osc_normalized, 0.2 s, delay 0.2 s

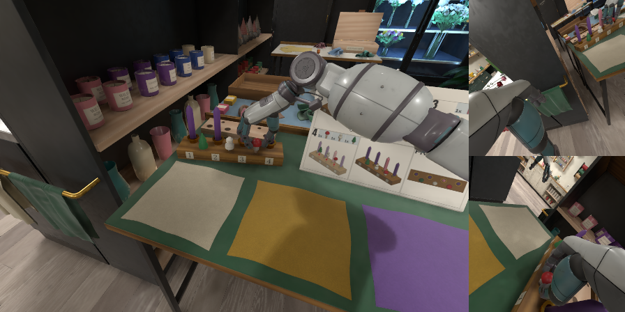R 824 -28 81, 13 2 -99, -6 100 2, 25, tips 21 35 153, 30 80 154, 6 80 155. L 409 599 154, 0 0 -100, -100 0 0, 119, tips 21 13 152, 30 -130 154, 6 -130 154. Base. Head 4 37. Camera 264 6 446, 80 6 -60, 7 -100 0

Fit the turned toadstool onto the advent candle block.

[0.000, 0.000, -0.006, 0.000, 0.000, 0.000, 0.84, 0.000, 0.000, 0.000, 0.000, 0.000, 0.000, 0.000, 0.000, 0.000, 0.000, 0.000, 0.000, 0.000, 0.000, 0.000, -1.00, 0.000, 0.000, 0.000, 0.000, 0.000, 0.000, 0.000, 0.000, 0.000, 0.000, 0.000, 0.000, 0.000, 0.000]
